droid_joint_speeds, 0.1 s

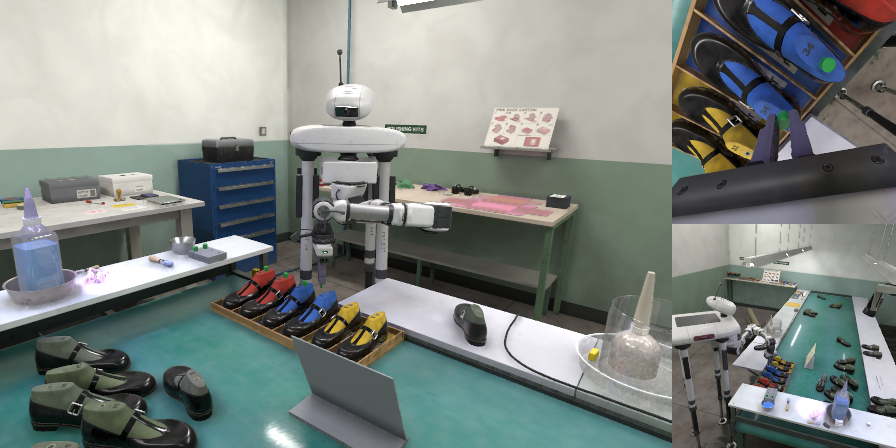R joints -49 94 80 139 79 93 -5, 532 -114 839, 0 -1 -100, -100 -8 0, 14. Torso joints 521. Base. Camera 1774 -180 1326, -97 8 -24, 8 100 2

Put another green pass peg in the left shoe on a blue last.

[-0.09, -0.02, 0.01, 0.00, 0.02, 0.00, 0.09, 1.00, 0.000, 0.000, 0.000, 0.00]
